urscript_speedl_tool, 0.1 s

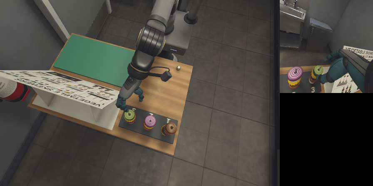R -16 479 132, 18 94 -28, -83 -1 -55, 47, tips 12 9 105, 18 69 105, 3 68 105. Base. Camera 690, 1 94 34, 100 -1 0

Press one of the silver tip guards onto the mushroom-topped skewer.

speedl(in_tool([-0.057, -0.235, -0.011, -0.01, -0.40, -0.11]), a=5)
rq_move(132)
set_thumb([0.000, 0.015, 0.000])
set_index([0.000, -0.016, 0.000])
set_middle([0.000, -0.016, 0.000])
set_base([0.000, 0.000, 0.00])
